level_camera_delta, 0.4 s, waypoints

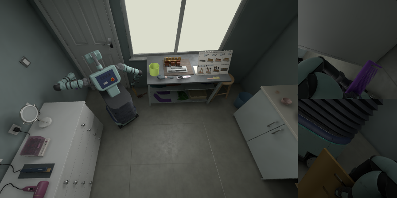R -345 1700 1436, 6 99 -16, -92 0 -39, 0, tips 17 36 104, 17 47 106, 4 44 105. L -1057 1361 1155, 16 97 20, -25 -15 96, 0, tips 13 -31 104, 18 -41 105, 3 -41 105. Base. Camera 1996, -3 82 57, 100 4 0

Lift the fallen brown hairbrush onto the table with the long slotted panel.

R514521514501518499500t499530482i499475487m500493496 L500500500500500500500t501488496i499505498m501504498 B500500500
